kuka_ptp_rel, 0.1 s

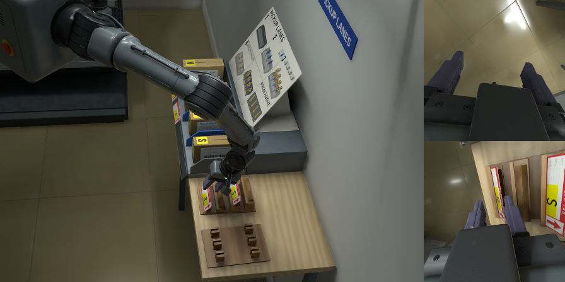R joints 61 80 -117 83 -38 24 50, 241 -521 80, -9 39 -92, 67 -66 -35, 33. L joints 21 0 18 79 -35 -101 18, 537 315 154, 0 0 -100, 0 -100 0, 94. Torso joints 640. Base. Camera -671 -1137 1397, 58 40 -71, 62 -78 7

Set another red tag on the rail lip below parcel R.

R: PTP_REL {A1 -0.48, A2 -0.36, A3 -0.06, A4 -0.22, A5 0.60, A6 0.00, A7 0.22}
